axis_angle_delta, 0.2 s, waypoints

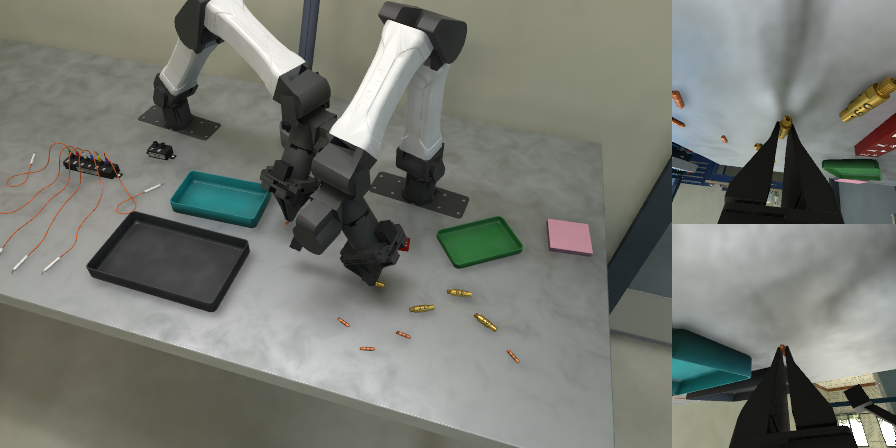R 247 103 28, 52 -14 -84, 19 98 -4, 5. L 314 296 14, 1 53 -85, -100 1 0, 11. Camera 861 480 763, -62 -29 -73, -42 91 0

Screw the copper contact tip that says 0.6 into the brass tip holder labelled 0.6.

right position: 0.9 -1.0 3.6; rotation: 0.20 0.74 0.64 9.5; gripper: 0.2
left position: -0.1 0.0 0.2; rotation: 0.08 0.87 -0.49 0.5; gripper: 0.6
